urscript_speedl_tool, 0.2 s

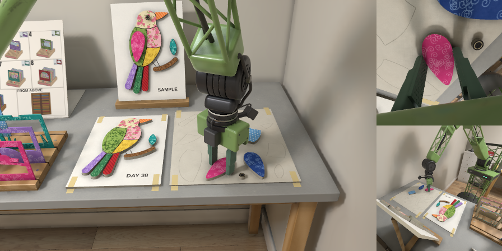R 58 499 555, 0 100 0, 72 0 -70, 40. Camera 503, -2 56 83, 100 4 0

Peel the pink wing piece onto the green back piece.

speedl(in_tool([-0.006, -0.016, -0.027, 0.00, 0.00, -0.04]), a=5)
rq_move(170)
